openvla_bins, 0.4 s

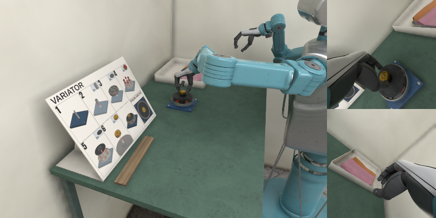R 430 -345 1307, -29 71 64, -79 -55 27, 24, tips 15 27 124, 21 66 125, 4 66 125. L 94 -88 1122, 0 86 50, 88 24 -41, 15, tips 12 -25 124, 19 -66 125, 7 -45 69. Base. Camera 565, 0 -86 -50

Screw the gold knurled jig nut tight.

128 128 128 128 128 128 65 128 128 128 128 128 128 128 128 128 128 128 128 128 128 128 1 124 124 129 132 132 129 128 128 128 128 128 128
